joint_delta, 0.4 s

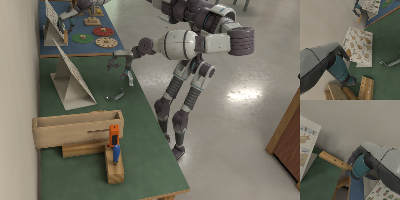R joints 104 99 -90 111 51 -53 59, 587 -683 1027, 10 -6 -99, 85 -51 12, 16, tips 22 36 154, 30 73 155, 6 74 154. L joints 133 41 -119 116 69 -23 12, 689 -11 1074, 36 -9 -93, -26 95 -19, 47, tips 21 -10 153, 22 -102 154, 8 -55 93. Torso joints 487. Base. Camera 1559 976 1888, -62 -51 -60, -70 70 13

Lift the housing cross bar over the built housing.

R526546530621443475525486t503521494i499486495m500494497 L484524505540329478465481t500485500i500511500m500500500 T499 B500500500
